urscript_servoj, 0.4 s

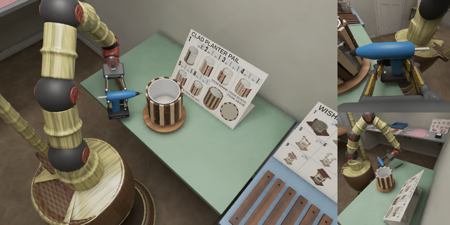R joints -36 26 15 107 -15 92 -19, 318 124 131, -52 -70 -49, -84 52 16, 54. Torso joints 119. Base. Camera 23 -472 1001, 40 38 -83, 69 -72 0
servoj([-0.6324, 0.4461, 0.2618, 1.8613, -0.2591, 1.6069, -0.3399])
rq_move(152)
set_torso([0.119])
set_base([0.000, 0.000, 0.0000])

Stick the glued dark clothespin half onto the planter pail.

servoj([-0.7152, 0.6175, 0.2058, 1.6188, -0.4150, 1.6855, -0.4156])
